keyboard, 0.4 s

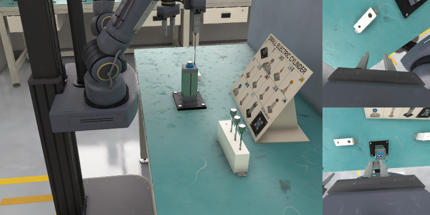R 127 377 1319, 1 100 -1, 14 -1 -99, 18. L 27 457 1557, 0 100 0, -62 0 -78, 43. Base. Camera 680, -1 48 88, 100 1 0

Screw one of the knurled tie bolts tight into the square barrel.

R> f8 w1 x18
